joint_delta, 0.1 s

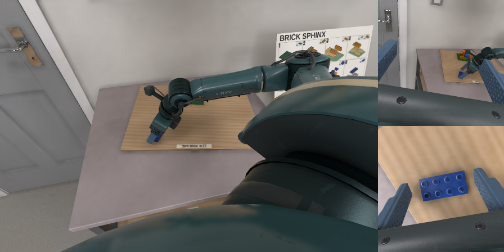R joints 60 68 -79 116 -120 55 28, 463 -258 34, 42 20 -88, 44 -90 0, 83. L joints 31 40 42 142 -75 88 7, 310 241 435, 65 -76 -7, -76 -65 -5, 110. Torso joints 365. Base. Head -44 47. Camera 87 -55 493, 50 -47 -73, -69 -72 0

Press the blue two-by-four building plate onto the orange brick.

R491496497493490491502500 B500500500 E500500
